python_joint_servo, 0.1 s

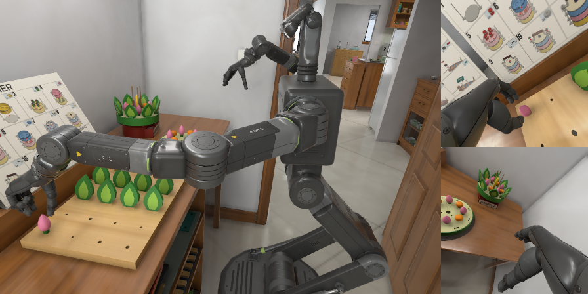R joints 79 109 -36 136 93 -89 52, 283 -412 273, 0 0 -100, 93 -37 0, 96, tips 15 -12 123, 21 106 124, 4 106 125, -13 107 122, -28 104 102. L joints 87 46 -76 45 81 -56 -1, 682 454 96, 0 0 -100, -100 0 0, 36, tips 15 -22 124, 23 -73 125, 6 -72 125, -10 -40 66, -22 -39 60. Torso joints 249. Base. Camera 186 954 536, 10 -91 -40, -99 -13 5
right.servo_j([1.370, 1.908, -0.637, 2.376, 1.615, -1.552, 0.901])
right.gripper.move(0.096)
right.move_thumb(0.015, -0.012, 0.123)
right.move_index(0.021, 0.106, 0.124)
right.move_middle(0.004, 0.106, 0.125)
right.move_ring(-0.013, 0.107, 0.122)
right.move_little(-0.028, 0.104, 0.102)
left.servo_j([1.522, 0.796, -1.322, 0.794, 1.407, -0.969, -0.022])
left.gripper.move(0.036)
left.move_thumb(0.015, -0.022, 0.124)
left.move_index(0.023, -0.073, 0.125)
left.move_middle(0.006, -0.072, 0.125)
left.move_ring(-0.010, -0.040, 0.066)
left.move_little(-0.022, -0.039, 0.060)
torso.move(0.249)
base.move(0.000, 0.000, 0.000)

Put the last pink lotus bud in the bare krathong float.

left.servo_j([1.520, 0.798, -1.322, 0.802, 1.404, -0.969, -0.016])
left.move_thumb(0.015, -0.021, 0.124)
left.move_little(-0.021, -0.039, 0.060)
